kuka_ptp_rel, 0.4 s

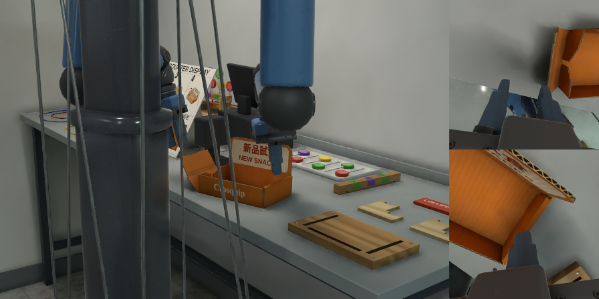R joints -32 -17 115 -5 -96 -7, 314 -94 84, 9 -5 -99, 62 -78 10, 0. L joints 10 -19 120 14 -100 -19, 324 204 107, 6 -24 -97, -20 -96 22, 38. Torso joints 789. Base. Camera -890 -682 468, 83 50 -25, 52 -85 0

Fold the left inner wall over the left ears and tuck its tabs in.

R: PTP_REL {A1 0.85, A2 3.07, A3 -3.55, A4 1.07, A5 -3.95, A6 -33.39}
L: PTP_REL {A1 6.61, A2 1.76, A3 -13.59, A4 2.42, A5 9.01, A6 -3.35}
